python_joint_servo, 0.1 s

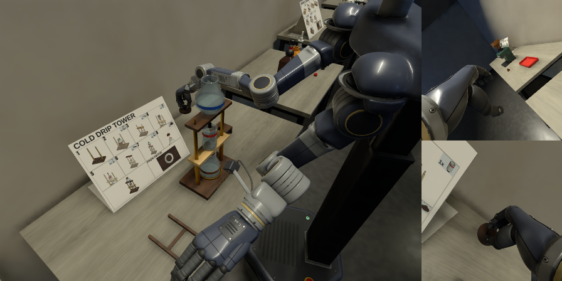R joints -33 65 84 60 -56 -46 -15, 672 -209 134, 1 0 -100, 96 -27 1, 15, tips 16 31 125, 21 60 126, 4 61 125, -12 77 122, -28 79 109. L joints -3 29 68 124 -4 -71 -25, 352 556 314, 29 38 -88, -50 -72 -48, 74, tips 15 -2 124, 21 -91 126, 4 -92 125, -12 -92 122, -28 -93 107. Torso joints 641. Base. Camera 279 718 794, 20 -72 -66, -96 -27 0
right.servo_j([-0.583, 1.132, 1.459, 1.041, -0.972, -0.803, -0.264])
right.gripper.move(0.015)
right.move_thumb(0.016, 0.031, 0.125)
right.move_index(0.021, 0.060, 0.126)
right.move_middle(0.004, 0.061, 0.125)
right.move_ring(-0.012, 0.077, 0.122)
right.move_little(-0.028, 0.079, 0.109)
left.servo_j([-0.052, 0.510, 1.179, 2.167, -0.075, -1.243, -0.436])
left.gripper.move(0.074)
left.move_thumb(0.015, -0.002, 0.124)
left.move_index(0.021, -0.091, 0.126)
left.move_middle(0.004, -0.092, 0.125)
left.move_ring(-0.012, -0.092, 0.122)
left.move_little(-0.028, -0.093, 0.107)
torso.move(0.641)
base.move(0.000, 0.000, 0.000)

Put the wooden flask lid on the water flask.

right.servo_j([-0.688, 1.195, 1.444, 1.200, -0.969, -0.933, -0.343])
right.gripper.move(0.000)
right.move_thumb(0.015, 0.042, 0.122)
right.move_index(0.020, 0.056, 0.124)
right.move_middle(0.004, 0.056, 0.123)
left.move_index(0.021, -0.092, 0.125)
left.move_little(-0.028, -0.094, 0.107)
